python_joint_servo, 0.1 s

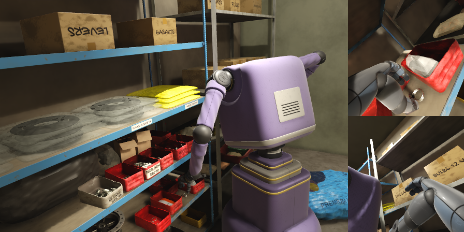R joints 36 105 -77 132 -147 -73 -109, 291 -272 572, -15 99 -6, 77 15 62, 83, tips 17 -11 104, 26 92 107, 7 92 107. L joints -18 41 -24 76 -105 -20 152, 262 427 54, 17 2 -98, -98 -5 -17, 46, tips 17 -9 106, 26 -71 107, 7 -71 107. Torso joints 162. Camera -979 1124 898, 85 -45 -26, -49 -87 -8
right.servo_j([0.627, 1.838, -1.352, 2.301, -2.573, -1.267, -1.895])
right.gripper.move(0.083)
right.move_thumb(0.017, -0.011, 0.104)
right.move_index(0.026, 0.092, 0.107)
right.move_middle(0.007, 0.092, 0.107)
left.servo_j([-0.322, 0.719, -0.411, 1.321, -1.826, -0.357, 2.645])
left.gripper.move(0.046)
left.move_thumb(0.017, -0.009, 0.106)
left.move_index(0.026, -0.071, 0.107)
left.move_middle(0.007, -0.071, 0.107)
torso.move(0.162)

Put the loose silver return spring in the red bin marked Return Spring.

left.servo_j([-0.283, 0.729, -0.460, 1.284, -1.852, -0.339, 2.682])
left.move_thumb(0.017, -0.008, 0.106)
left.move_middle(0.007, -0.070, 0.107)
